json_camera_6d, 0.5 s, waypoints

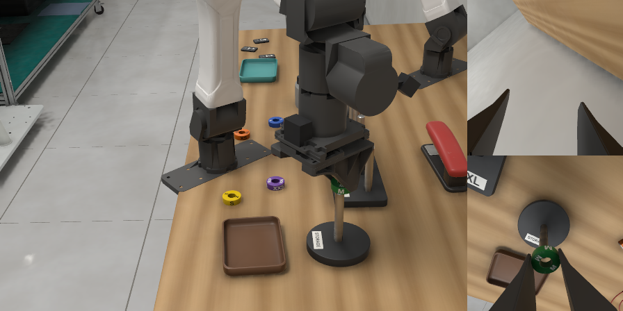R 146 30 809, 4 87 49, 59 37 -71, 29. L 577 -156 1087, 18 63 -75, 75 41 52, 75. Camera 549, -6 -87 -50
{"right": {"position": [0.146, 0.030, 0.809], "rotation": [0.803, -0.319, 0.502, 0.594, 0.370, -0.715], "gripper": 0.029}, "left": {"position": [0.577, -0.156, 1.087], "rotation": [-0.639, 0.656, 0.402, 0.749, 0.411, 0.520], "gripper": 0.075}}

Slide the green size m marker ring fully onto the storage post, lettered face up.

{"right": {"position": [0.143, 0.036, 0.813], "rotation": [0.803, -0.320, 0.503, 0.595, 0.368, -0.715], "gripper": 0.025}, "left": {"position": [0.577, -0.156, 1.087], "rotation": [-0.639, 0.656, 0.402, 0.749, 0.411, 0.520], "gripper": 0.075}}
